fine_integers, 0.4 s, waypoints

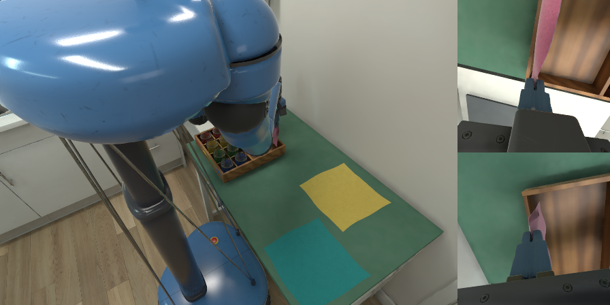R 482 170 169, 14 0 -99, -99 0 -14, 2. L 483 369 171, 14 0 -99, -99 0 -14, 2. Base. Camera -97 -540 920, 30 63 -71, 87 -49 -7
48154,17005,16913,-21476,21545,-1527,198,48305,36904,17058,-21439,21510,-1496,205,0,0,0

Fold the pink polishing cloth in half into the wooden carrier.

48137,17038,14681,-21471,21530,-1537,146,48313,36922,14791,-21410,21469,-1592,231,-6,9,0
